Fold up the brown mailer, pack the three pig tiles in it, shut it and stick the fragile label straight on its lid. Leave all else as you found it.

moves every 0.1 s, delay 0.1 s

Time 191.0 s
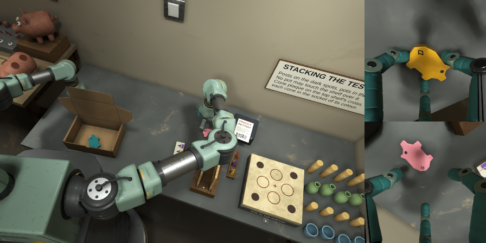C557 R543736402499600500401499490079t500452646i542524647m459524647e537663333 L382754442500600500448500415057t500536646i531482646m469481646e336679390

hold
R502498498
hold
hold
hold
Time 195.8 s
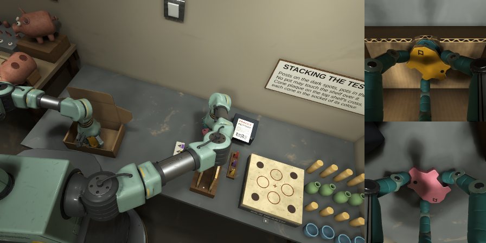C557 R549754401500600500401500485056t500463646i533518646m470516646e535672336 L411751385500600500405500468056t500537646i531482646m468482646e341682390

hold
hold
L499499500
hold
hold
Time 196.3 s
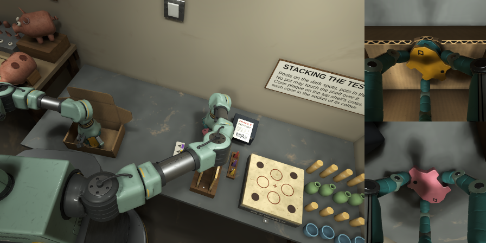C557 R549755401500600500401500485056t500463646i533518646m470516646e535672336 L411751385500600500405500469056t500537646i531482646m468482646e342682390

L499499499
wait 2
Li488508497
hold
Li489508497
R496489500500501500500 Lt500494499i494504499m506505499
R491475502 Lt500501500i500499500m499500500
R478466506500503500500 Lt500502500i501499500m499499500
R463466511500505500500 Lt500503500i502498500m498498500
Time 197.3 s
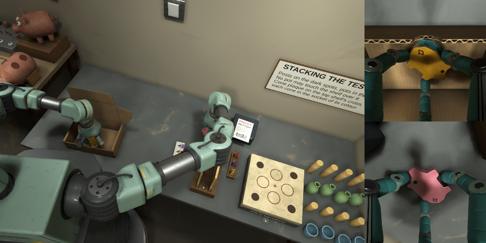C557 R547750402500600500401500486056t500463646i533518646m470516646e536669335 L411751385500600500405500469059t500538647i532482646m467481647e342682390

R451471515500507500500 L498490498t500503500i503498500m497498500
R446473517500508500500 L498475498t500503500i503498500m497498500
R445474516500508500500 L493459498
R444474513500508500500e490485520 L485450499i502499500m498499500
R443478505500509500500 L470454500t500501500
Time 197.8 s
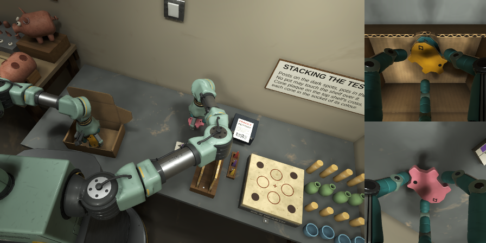C557 R528738408500600501400500496056t500463646i533518646m470516646e534664339 L411744385500600500405500468066t500542647i535480646m464479647e341676392

R442481495500511500500 L455466503
R443487483500512500500 L443479506e444487492
R444491474500513501500 L439485507i501500500e439494487
R447494468500514501500 L438487506e439497482
R448496466499514501500 L439488506
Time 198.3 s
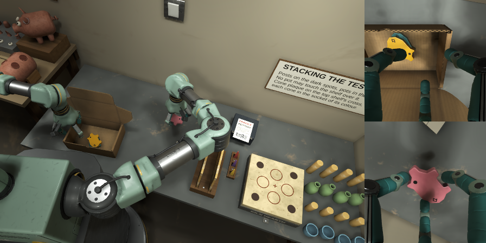C557 R502731405501600501401500513056t500463646i533518646m470516646e532658342 L391729386501600501405501468068t500543647i536479646m463479646e320664389

R449496466499514501500 L441488507
R448498465499514500500 L444490506
R448497466500514500500 L458492505
R448496466500513500500 L477495502
R448496467500514501500
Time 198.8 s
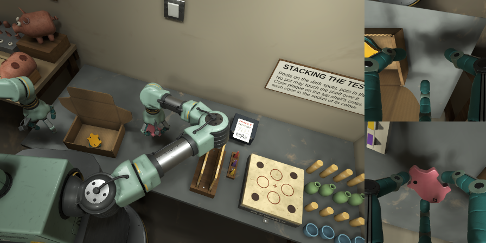C557 R476730387500600501407500537056t500463646i533518646m470516646e530654346 L364725389501600500405501468069t500543647i537479646m463479646e294661377

R447497470500514501500
R444497478500513501500
R441498487499511500500
R439499498499509500500
R439500507500508500500i486492496m513497497
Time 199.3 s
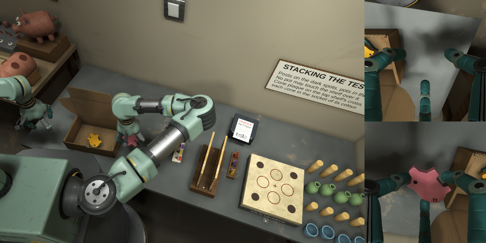C557 R451730376500600500416500554056t500463646i533518646m470516646e514650363 L363724389500600500405500468069t500543647i537479646m463479646e294661377

R440500513500507501500
R441500515500507501500
R441500515500507501500
R442501515500507501500
R450512513500505500500
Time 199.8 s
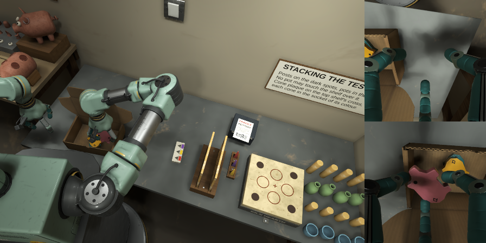C557 R423730382500600500423500563056t500463646i533518646m471517646e486649379 L363724389500600500405500468069t500543647i537479646m463479646e294661377

R464528509500504500500
R480538505
R493538502501501501500t500508498i485492495m512495496
R499530500
R501522498
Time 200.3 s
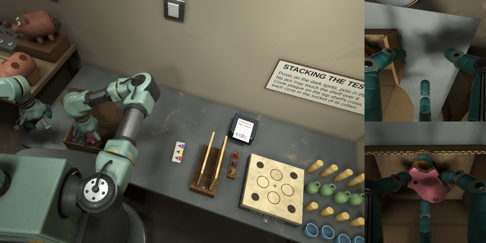C557 R410744385500600500426500567056t500463646i533518646m471517646e475660382 L363725389500600500405500468069t500543647i537479646m463479646e294661377

R501512499
R500505499
hold
hold
R501501499
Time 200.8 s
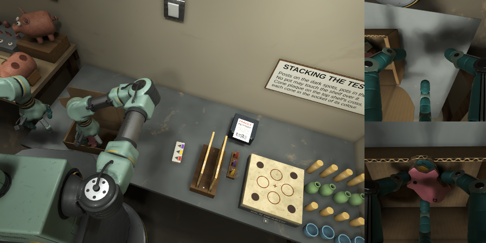C557 R410748385500600500426500567056t500463646i533518646m471516646e475663382 L363724389500600500405500468069t500543647i537479646m463479646e294661377

hold
hold
L501499499
hold
hold
R501499499
hold
hold
L501498499
hold
R501499499
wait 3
Rt500506499i490496498m508498499
Rt500501500i498499500m502499500
Rt500499500i501500500m499500500
Rt500498500i502501500m498501500
Rt500496500i503502500m497502500
Rt500496500i503502500m497502500
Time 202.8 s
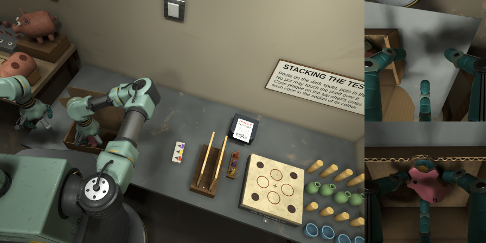C557 R410748385500600500426500567060t500461646i535519646m469517646e475662382 L363724389500600500405500468069t500543647i537479646m463479646e294661377

hold
Ri501501500m496503500
hold
Rm497503500
hold
hold
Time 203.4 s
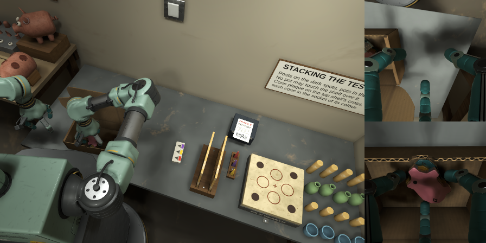C557 R410748385500600500426500567069t500457646i537521646m463521646e475662382 L363724389500600500405500468069t500543647i537479646m463479646e294661377

hold
Ri500501500
R502499499
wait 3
R501498499 L501498499
R501493499e500496500 L501493499e502495501
R501485499e500488500 L501485499e501488500
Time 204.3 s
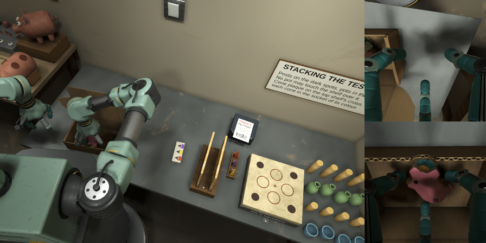C557 R411748385500600500426500567069t500457646i537521646m463521646e476662382 L363724389500600500405500468069t500543647i537479646m463479646e294660377

R501476499e500479500 L501476499e501479500
R500470499e500473500 L501470499e501473501
R500472499e500475500 L501472498e501475501
R500475498e500478500 L501475498e501478501
R501478499e500481500 L501478499e501481500
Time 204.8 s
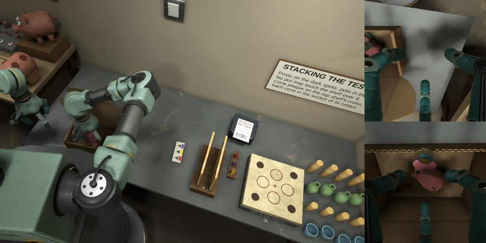C557 R410737385500600500426500567069t500457646i537521646m463521646e476651382 L363714389500600500405500468069t500543647i537479646m463479646e294649377

R501476499e500479500 L501476500e501478500
R501474499e500476500 L500474499e501476500
R501473499e500475500 L500473498e501476500
R501478498e500479500 L501477498e501479500
R501485499 L501485499e503486501
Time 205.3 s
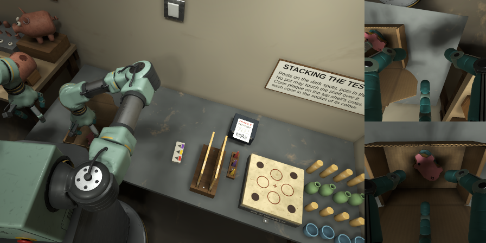C557 R411727385500600500426500567069t500457646i537521646m463521646e476642382 L363703389500600500405500468069t500543647i537479646m463479646e294640377

hold
hold
R500500498
hold
hold
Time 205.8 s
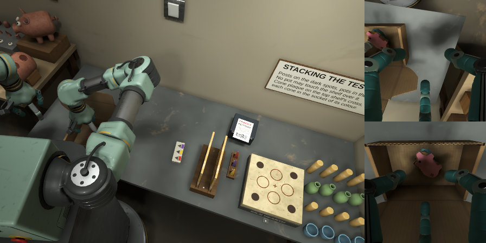C557 R411724385500600500426500567069t500457646i537521646m463521646e475638382 L363700389500600500405500468069t500543647i537479646m463479646e294636377

hold
R501498499 B496503495
B487510481
B477519465
B472524457
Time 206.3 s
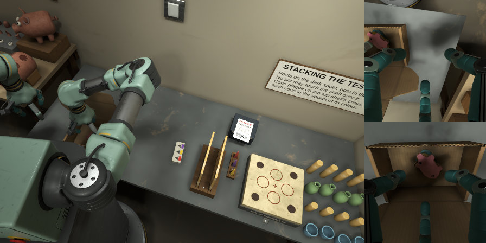C557 R412724383500600500428500570069t500457646i537521646m463521646e476638373 L365700388500600500404500472069t500543647i537479646m463479646e295636378

B474522463
B484512479
hold
hold
hold
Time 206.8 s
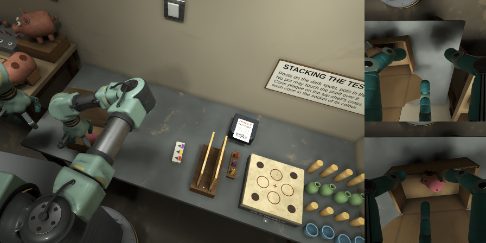C557 R410723371501600501434500576069t500457646i537521646m463521646e476638361 L363700381501600501402501480069t500543647i537479646m463479646e296636379

hold
hold
hold
hold
hold
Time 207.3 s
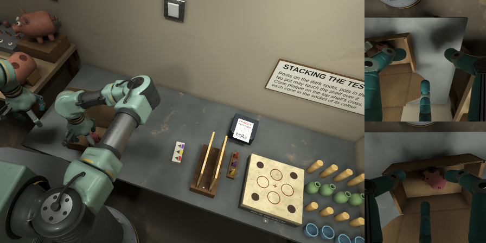C557 R411723372500600501434500576069t500457646i537521646m463521646e475638361 L365700382500600501402500481069t500543647i537479646m463479646e295636378

hold
hold
hold
R514490501502494501500t500501500i499499500m501499500 L503499505501506498500t500498500i499500500m501501500
R528480504503488503500t500510500i492495500m508495500 L505499512501511496500t500490500i491505500m509505500
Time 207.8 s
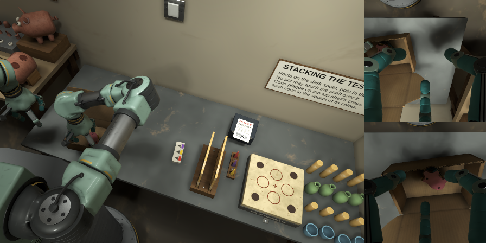C557 R412724372500600500435500576069t500457646i537521646m463521646e476638361 L365700383500600500402500481069t500543647i537479646m463479646e295636379

R541472508504483504500t500512500i490494500m510494500 L507500518501515494500t500488500i490506500m510506500
R547470510504481505500t500512500i490494500m510495500 L509500520501516494500t500488500i490506500m510506500
R549469510504480505500t500503499i496498499m504498499 L509500520501516494500t500496499i496502499m505503499
R550469511504480505500t500513496i484491494m516491494 L509500520501516494500t500486495i483510493m518510493
R548468510505479504500t500501500i498499500m502499500 L508501519501515493500t500498499i498501499m503502499
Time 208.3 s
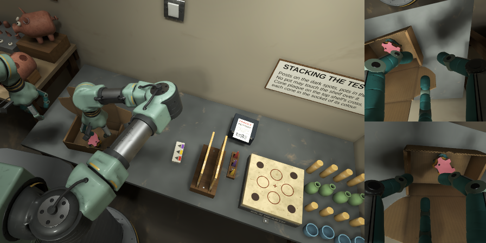C557 R428713377493600505418491557045t500470646i527516646m473516646e495633351 L368701390508600501400508502044t500530647i527485646m473485646e294641378

R547469511505479504500t500512497i486492495m514492495 L508501519502515493500t500488496i487508495m513508495
R541475513505479504500t500497502i504502503m496502503 L507501519502516494500t500505502i505497503m495497503
R534482516504479505500t500507498i492495497m508495497 L507500519502516494500t500504502i505497503m495497503
R523491518504479505500t500494503i507504504m493504504 L508500520501516494500t500507503m492495504
R515496518505479505500 L508501520501516494500
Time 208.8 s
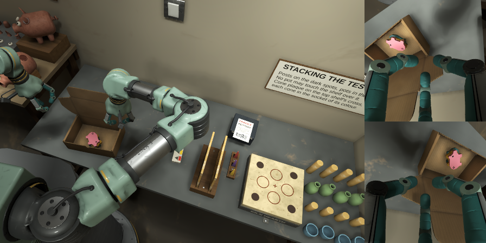C557 R449700385482598508405481523025t500478644i517510644m483510644e513631335 L372701401519598499406519529034t500526646i522488645m479488646e295647377

R509500518505480504500t500494502i507504503m493504503 L508500520501516494500
R507502519505480504500 L507500519501516493500
R506504520505479504500 L507500519501516493500
R506504521505479505500 L507501520502515493500
R505504521505479505500 L508501520502515494500
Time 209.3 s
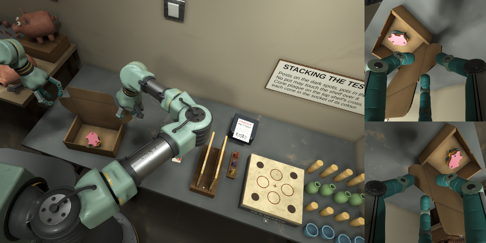C557 R453701394472596507404473490039t500472647i524514647m476514647e513638335 L376702411528596494419527552039t500528646i524486646m476486647e299652378

R506504519505481505500 L507500518501515494500
R504502512503487503500 L505499512501511496500
R502500505502494501500
hold
hold
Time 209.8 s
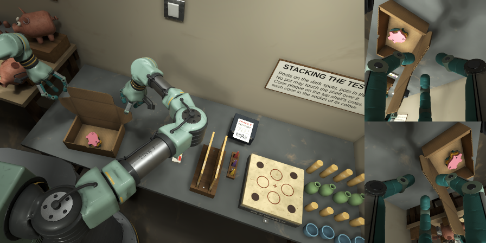C557 R455703401466594505410469469039t500472647i524514647m476514647e511642337 L378703417533594490431531565039t500528646i524486646m476486647e303654379

L499499498
hold
hold
L499499499
R499499499
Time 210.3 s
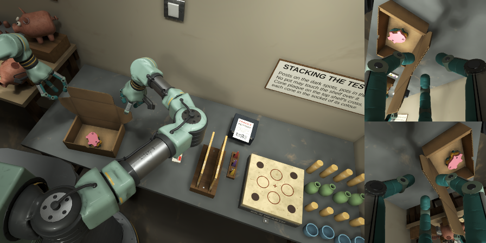C557 R455703401466594505410469469039t500472647i524514647m476514647e511642337 L378703417533594491431531565039t500528646i524486646m476486647e303654379

hold
hold
hold
R495510500 L503511498
R491522501499500500500 L507522497
R489528501 L509528495499500500500
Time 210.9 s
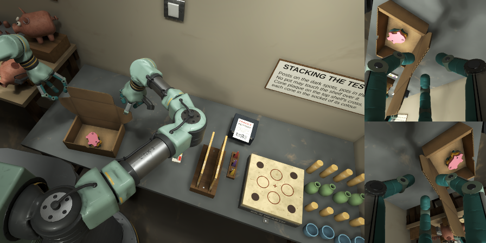C557 R453707401466594505410469469039t500472647i524514647m476514647e510644338 L379707416533594491431531565039t500528646i524486646m476486647e303656379

R490524501 L508524496
R493514500 L504515497
hold
R499500499
Rt500504500i496498500m504498500 Lt500496500i497502500m504502500
